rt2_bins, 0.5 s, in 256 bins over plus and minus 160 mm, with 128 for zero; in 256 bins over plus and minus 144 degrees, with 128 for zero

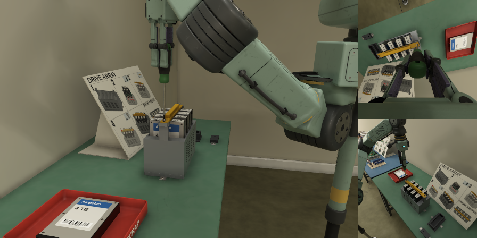R 595 -61 333, 2 -3 -100, 29 96 -2, 31. Base. Camera 406 682 385, 19 -95 -27, -98 -20 1

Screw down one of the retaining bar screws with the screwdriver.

0 127 128 134 128 129 150 253 128 128 128
